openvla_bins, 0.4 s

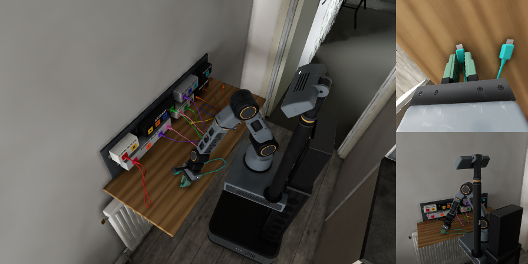R -61 255 1334, -37 76 53, -54 -64 55, 15. Base. Camera 2099, 0 -65 -76

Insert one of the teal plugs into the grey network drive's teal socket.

128 127 126 128 128 128 0 128 128 128
